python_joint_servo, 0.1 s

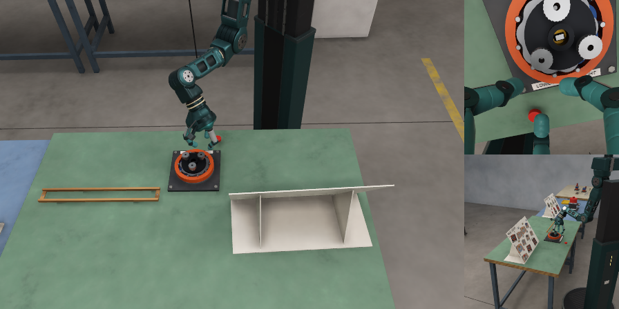R joints -14 9 88 39 -89 102, 423 156 898, 1 0 -100, 6 -100 0, 45, tips 0 -31 152, 26 15 153, -27 15 152. Torso joints 825. Base. Camera 882 886 1859, -40 -50 -77, -75 66 -4
arm.servo_j([-0.241, 0.165, 1.542, 0.686, -1.552, 1.789])
arm.gripper.move(0.045)
arm.move_thumb(0.000, -0.031, 0.152)
arm.move_index(0.026, 0.015, 0.153)
arm.move_middle(-0.027, 0.015, 0.152)
torso.move(0.825)
base.move(0.000, 0.000, 0.000)

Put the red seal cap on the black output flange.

arm.servo_j([-0.192, 0.018, 1.665, 0.707, -1.692, 1.603])
arm.move_index(0.027, 0.016, 0.153)
